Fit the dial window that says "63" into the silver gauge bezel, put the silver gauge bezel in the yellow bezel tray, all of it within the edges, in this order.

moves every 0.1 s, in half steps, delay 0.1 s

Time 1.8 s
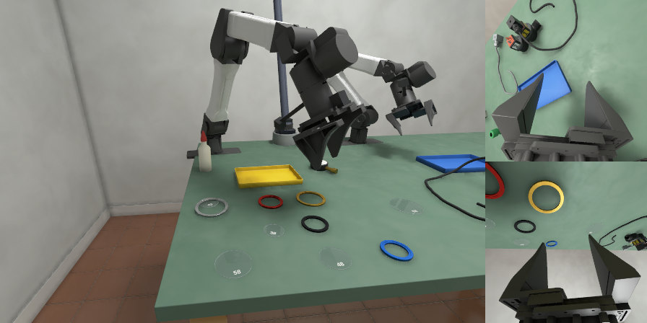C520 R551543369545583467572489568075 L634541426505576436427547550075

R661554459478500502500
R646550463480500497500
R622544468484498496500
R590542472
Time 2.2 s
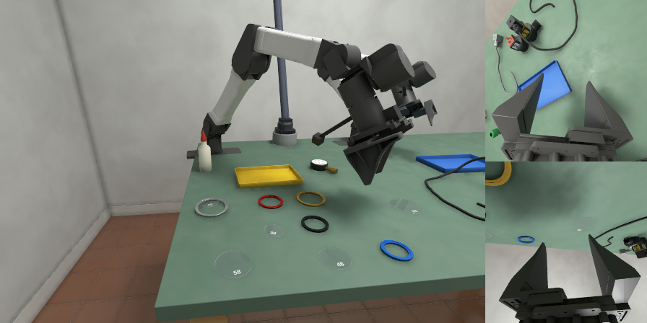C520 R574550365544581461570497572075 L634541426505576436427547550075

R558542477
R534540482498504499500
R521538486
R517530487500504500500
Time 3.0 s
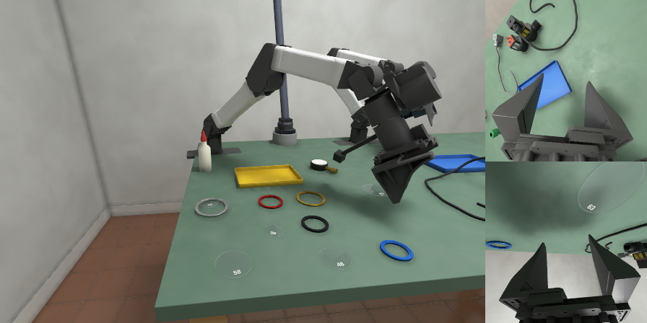C520 R586557362546579459568498573075 L634541426505576436427547550075

R510492507496500495500
R513462530494496487500
R506450563495492485500
R493448602499490488500
R499438609496490487500
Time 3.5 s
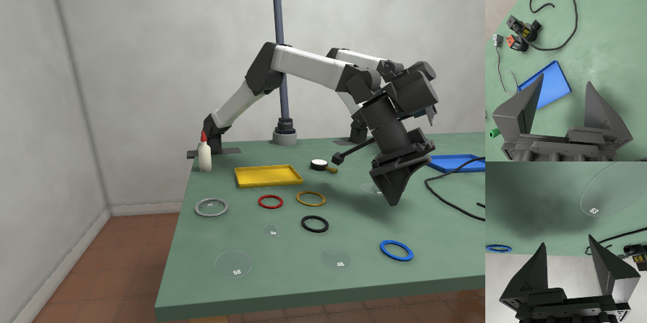C520 R584560364545580460568498573075 L634541426505576436427547550075

R510446597494492487500
R520480569495496491500
R527526536499498498500
R524550512501502504500
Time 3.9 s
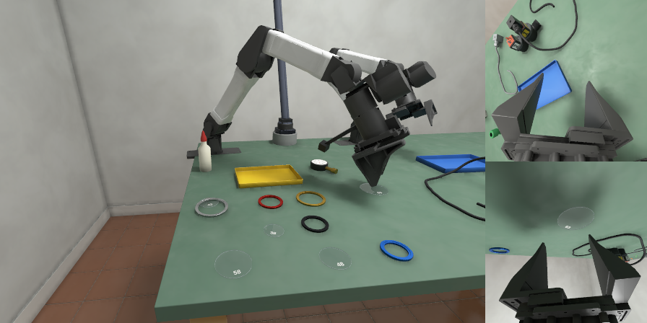C520 R583555380549579463563497577075 L634541426505576436427547550075

R518550499
R513550494
R513534494501504502500
hold
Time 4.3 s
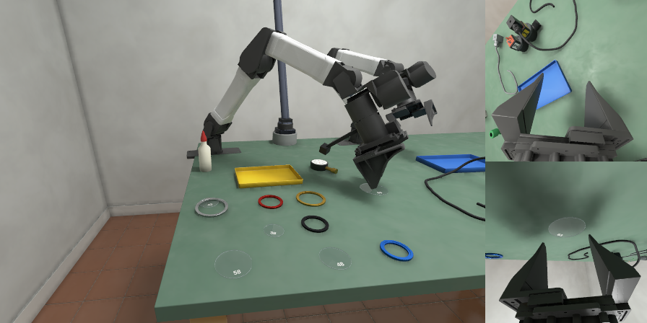C520 R584560382547581465563497578075 L634541426505576436427547550075

hold
R515502495499502496500
R515506502501500498500
R515512510506496498500
R516518512506496500500
R516522512
R512530511507496502500
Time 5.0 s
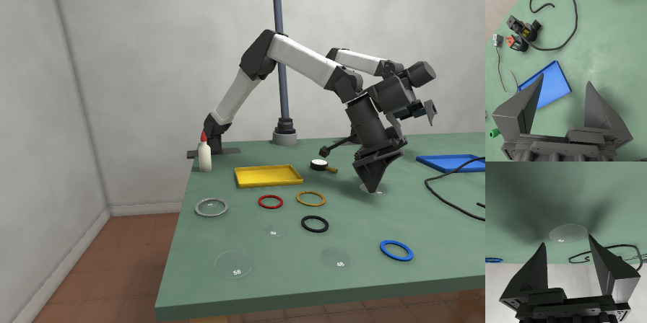C520 R584562382547581466563497578075 L634541426505576436427547550075

R505536511507498504500
R503536510508498506500
R503534510
hold
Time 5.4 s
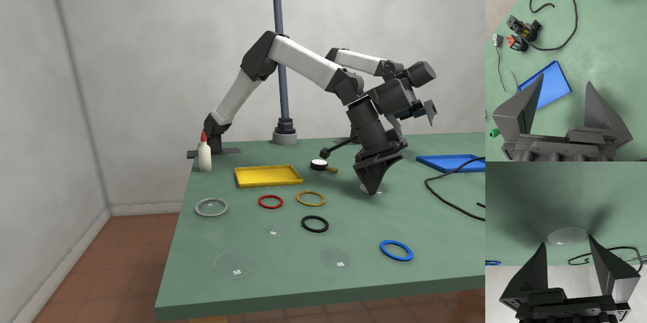C520 R585563382546582467562496578075 L634541426505576436427547550075

hold
R503532510506498505484
hold
hold
hold
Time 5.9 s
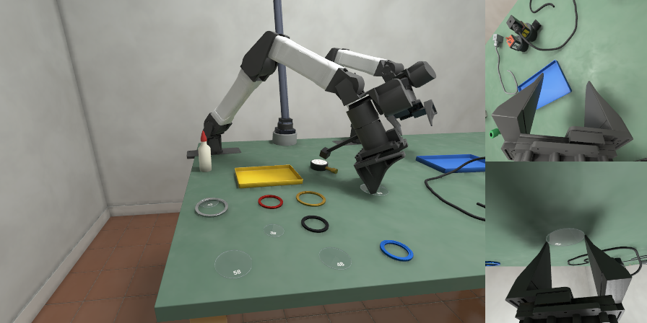C520 R585563383547582467562496578062 L634541426505576436427547550075

hold
R500532508506498505496
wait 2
R507484502499500496500
R504444499495502491500
R467434493498514494500
R424434489502528499500
R390438487505538503500
R370452482509546508500
R353466474509550510500
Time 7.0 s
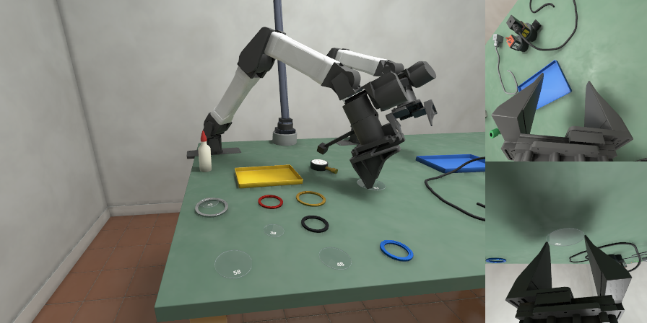C520 R580558382546582465566495575062 L634541426505576436427547550075

R343480477509550510500
R333486486511548509500
R330482490510548507500
R333476485508548506500
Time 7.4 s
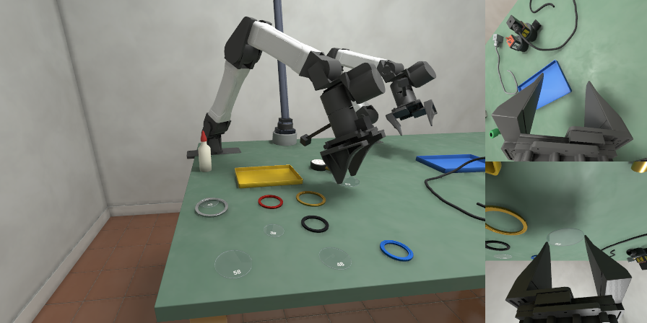C520 R561556378534585460580495560062 L634541426505576436427547550075

R336474481506546505500
R339476483506546505500
R338484487506544507500
R337488492507544508500
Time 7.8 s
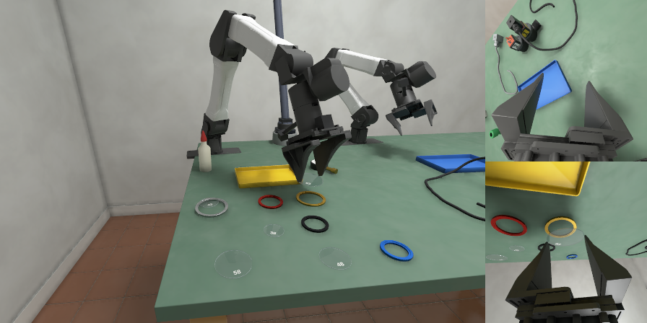C520 R538553374524587457591495541062 L634541426505576436427547550075

R337492492507540508500
R343492490506536507500
R349490484504528505500
R357488473498520501500
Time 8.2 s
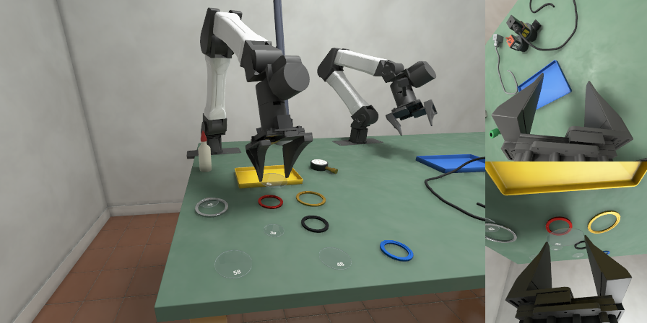C520 R516553371513589456597497522062 L634541426505576436427547550075

R365490467495512497500
R379510473499508496500
R402528479503506497500
R434530476
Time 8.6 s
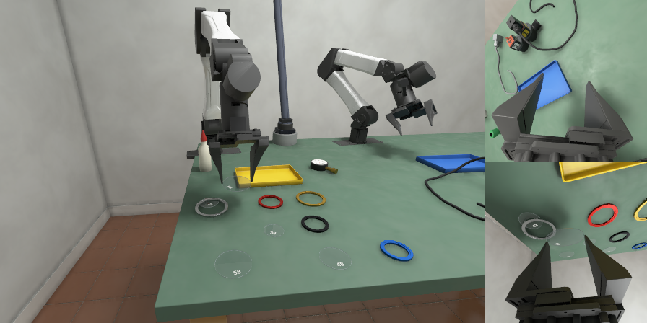C520 R494552366506589455600498508062 L634541426505576436427547550075

R462528471502500499500
R483530472
R494522473502496499500
hold
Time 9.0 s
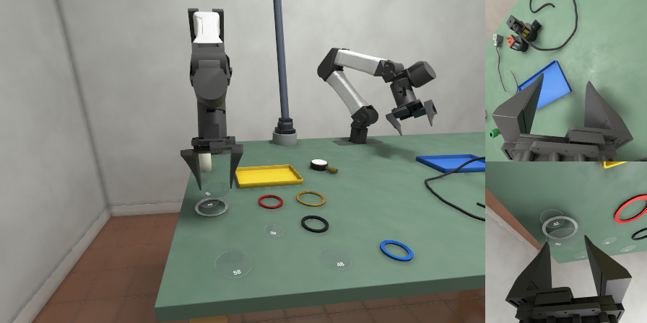C520 R485556364504590457600498505062 L634541426505576436427547550075

hold
hold
hold
R491508478499502498508
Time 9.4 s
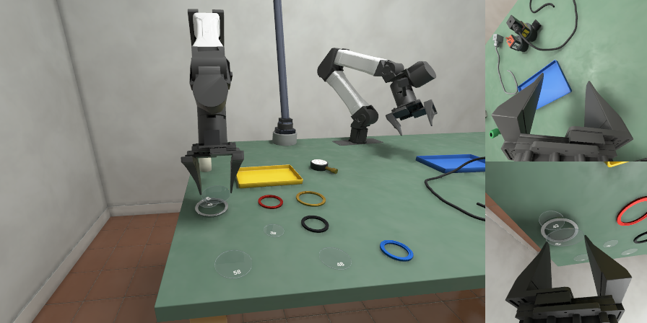C520 R485557363504591458600498505062 L634541426505576436427547550075

R483516476502504499500
R479522473504506499500
R483524476
R488520481
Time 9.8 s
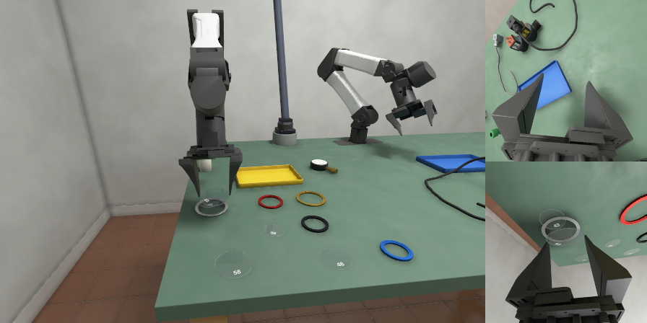C520 R484558362504591458600498504062 L634541426505576436427547550075

R495514483502502499500
R499506482
hold
hold
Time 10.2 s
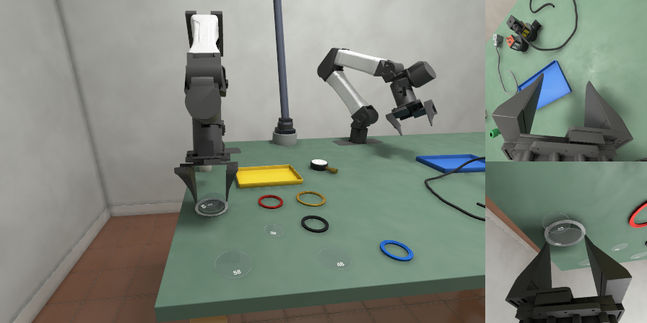C520 R482561361503592461600498503062 L634541426505576436427547550075

hold
R499504488
R497508488
R497510490502500499500
hold
